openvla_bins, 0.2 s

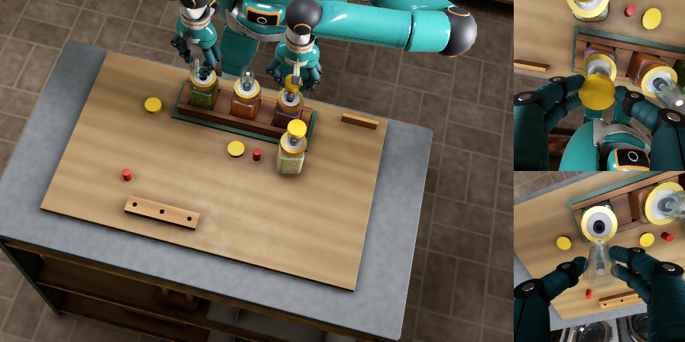R -132 -241 1500, -6 45 89, 87 46 -17, 23, tips 0 -21 145, 12 18 146, -12 20 146. L 79 -199 1510, -4 42 91, -99 -13 2, 31, tips 0 24 145, 12 -23 146, -12 -25 146. Base. Camera 1479, 6 -44 -90

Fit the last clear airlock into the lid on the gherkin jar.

133 121 140 128 129 129 17 128 128 128 128 128 128 128 128 128 128 128 128 128 128 128 31 128 128 128 128 128 128 128 128 128 128 128 128
